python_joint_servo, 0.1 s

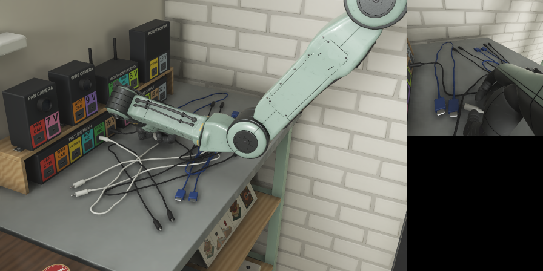R joints -5 28 71 -48 -105 138, 661 -137 8, 39 -36 -85, -68 -73 0, 10, tips 23 35 128, 24 77 130, 8 52 89, -14 48 79. Torso joints 625. Base. Camera -47 1004 707, 39 -80 -46, -90 -45 2
arm.servo_j([-0.083, 0.485, 1.238, -0.837, -1.837, 2.408])
arm.gripper.move(0.010)
arm.move_thumb(0.023, 0.035, 0.128)
arm.move_index(0.024, 0.077, 0.130)
arm.move_middle(0.008, 0.052, 0.089)
arm.move_ring(-0.014, 0.048, 0.079)
torso.move(0.625)
base.move(0.000, 0.000, 0.000)

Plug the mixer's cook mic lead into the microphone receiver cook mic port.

arm.servo_j([-0.082, 0.486, 1.209, -0.831, -1.813, 2.428])
arm.move_middle(0.008, 0.053, 0.088)
